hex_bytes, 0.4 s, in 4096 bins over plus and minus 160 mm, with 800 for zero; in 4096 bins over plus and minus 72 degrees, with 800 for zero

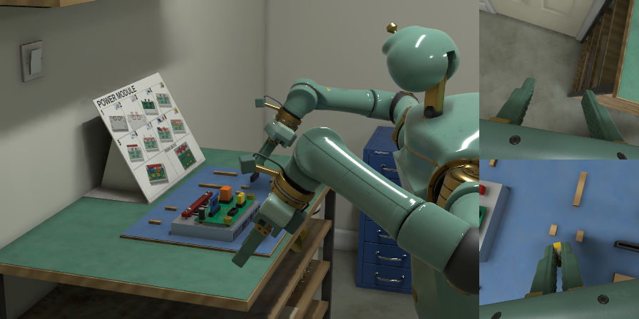R 55 606 2022, -55 83 -7, -13 0 99, 8. L 13 519 1219, -54 83 13, 24 1 97, 60. Camera 702, 0 29 96, 100 -1 0

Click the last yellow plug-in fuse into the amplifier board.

9E03988BB9567FC5FBFFF7FF7FF7FF80080080074D
